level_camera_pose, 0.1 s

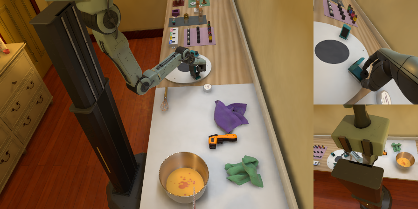R 124 1039 1313, 0 100 0, 80 0 61, 17, tips 13 31 148, 28 81 150, 8 54 84, -14 50 75. Base. Camera 1074, -10 70 71, 99 14 0
R531760578500600500580500561017t500500500i500500500m500500500r500500500 B500500500

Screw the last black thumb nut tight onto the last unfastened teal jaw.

R531760578500600500580500560004t487510500i512491500m500500499
